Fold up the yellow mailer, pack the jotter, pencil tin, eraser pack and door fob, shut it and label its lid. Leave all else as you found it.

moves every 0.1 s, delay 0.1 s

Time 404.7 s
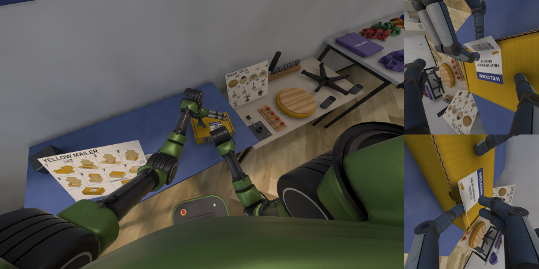C560 R525686361507560580491421560022t500480645i512519646m488519646e554655250 L517676371571570495431571512126t500581642i512419643m488420643e461636291

R500502497500501500500t500502500i500499500m500499500
R499502497t500505499i500496499m500496499 Lt500508496
R499502497t500504500i500495500m500495500
R499502498
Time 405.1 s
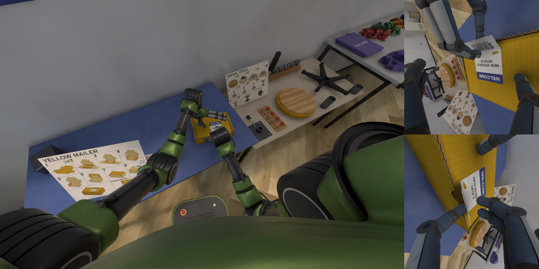C560 R525687360508560580492421561015t500484645i512516646m488516646e555655250 L517676371572570495431571512126t500581642i512419643m488420643e461636291

R500502498t500503501i500496501m500496501
R500502498t500503500i500496500m500496500
R500502497t500504500i500495500m500495500
Rt500505500i500495500m500495500
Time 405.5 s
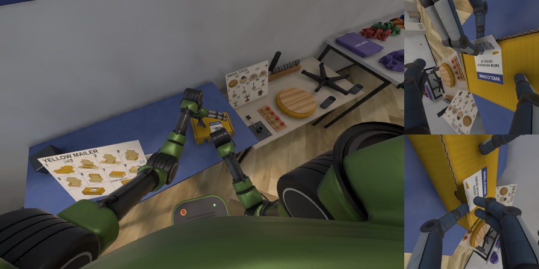C560 R525688359508560580492421561005t500488645i512510647m488510647e555655249 L517676371571570495431571512126t500581642i512419643m488420643e461636291

Ri500495500m500495500 Lt500508495
R499500499t500504500i500495500m500496500
R499499500501500500500t500501499i500499499m500498499
R499497500503500500500t500505497i500497498m500495497
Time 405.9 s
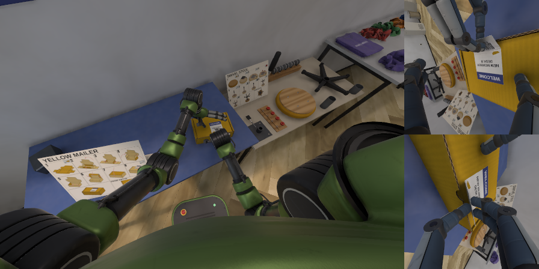C560 R525688359508560580492421561000t500491646i512506647m488508647e555655249 L517676371572570495431572512126t500581642i512419643m488420643e461636291

R499493501506500501500t500509496i500494497m500492496
R499491501509500502500t500510495i500493497
R498489502510500502500
R498490503510500502500t500509496m500492496
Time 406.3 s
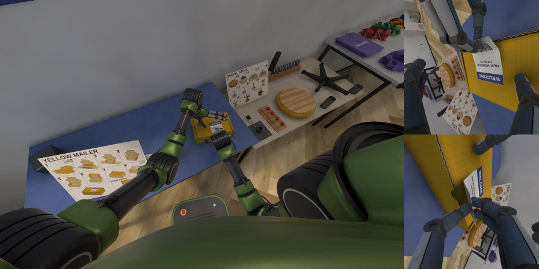C560 R525686360507554584493416554000t500492644i512505646m488507647e557655246 L517676371572570495431572512126t500581642i512419643m488420643e461635291

R498491504510500502500
R498491505510500503500m500492497
R498491505509500502500
R498494503506500502500
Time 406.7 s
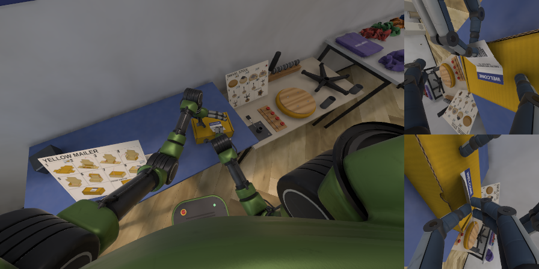C560 R524682362505542590496410543000t500492644i512504646m488506646e559654243 L517676371572570495431572512126t500582641i512419643m488420643e461635291

hold
R499498499
hold
hold
